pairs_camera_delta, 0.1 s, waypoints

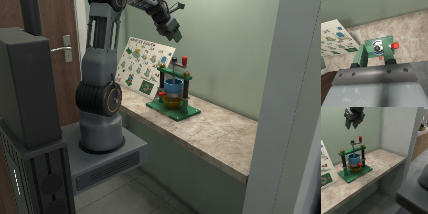R 64 -316 1301, 49 54 69, 63 33 -71, 39. Base. Camera 591, 2 -92 -40

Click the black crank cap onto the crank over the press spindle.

position x=-5 y=-34 z=-21 rotation rx=+0.4 ry=-0.3 rz=-0.4 | base forward=+0 left=+0 turn_left=+0.0
